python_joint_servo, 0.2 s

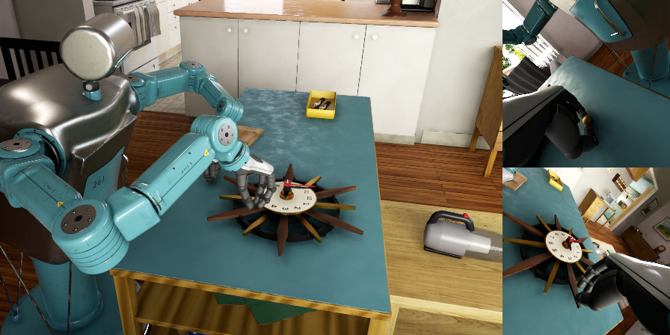R joints 109 39 -67 104 79 -76 19, 618 -101 142, 0 0 -100, 71 70 0, 7, tips 15 36 124, 24 58 125, 6 57 125. L joints 103 77 -90 129 110 -59 -53, 423 225 -2, -1 1 -100, 10 99 0, 4, tips 17 -32 106, 18 -60 107, 7 -43 72. Torso joints 56. Base. Camera 772 -893 655, -18 87 -47, 98 21 1
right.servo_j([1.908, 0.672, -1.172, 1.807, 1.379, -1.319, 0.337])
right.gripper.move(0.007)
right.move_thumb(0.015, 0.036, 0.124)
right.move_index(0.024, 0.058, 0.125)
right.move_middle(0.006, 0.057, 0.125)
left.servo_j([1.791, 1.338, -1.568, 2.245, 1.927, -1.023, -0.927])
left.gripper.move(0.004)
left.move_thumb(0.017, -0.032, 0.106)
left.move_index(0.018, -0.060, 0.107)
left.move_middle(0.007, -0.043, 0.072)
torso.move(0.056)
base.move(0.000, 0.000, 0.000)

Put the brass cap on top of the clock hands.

right.gripper.move(0.006)
left.servo_j([1.825, 1.342, -1.531, 2.251, 1.962, -1.064, -0.895])
left.gripper.move(0.000)
left.move_thumb(0.018, -0.034, 0.105)
left.move_index(0.019, -0.057, 0.106)
left.move_middle(0.007, -0.043, 0.069)
